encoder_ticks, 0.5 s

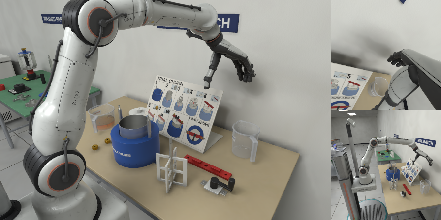R joints 8 20 79 -32 55 10, 752 -123 322, -1 -5 -100, 91 -42 1, 136, tips 22 -27 168, 30 160 170, 5 161 171, -18 162 165, -40 157 139. Torso joints 458. Base. Camera -98 -498 641, 69 58 -44, 63 -78 -3
2133,2273,2947,1686,2669,2160,136,22,-27,168,30,160,170,5,161,171,-18,162,165,-40,157,139,458,0,0,2048

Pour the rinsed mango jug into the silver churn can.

2133,2274,2947,1685,2668,2161,136,22,-28,168,30,160,170,5,161,171,-18,162,165,-40,158,139,458,-20,145,2048
